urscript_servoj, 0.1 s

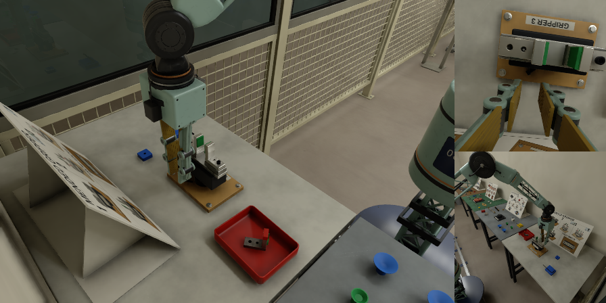R joints 29 52 80 0 48 -29, 841 -441 76, 0 0 -100, -1 100 0, 29. Torso joints 157. Camera 1172 63 635, -53 -55 -64, -73 68 3
servoj([0.4990, 0.9148, 1.3887, 0.0042, 0.8361, -0.5089])
rq_move(213)
set_torso([0.157])

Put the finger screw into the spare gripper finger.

servoj([0.5032, 0.9236, 1.4210, 0.0043, 0.7941, -0.5155])
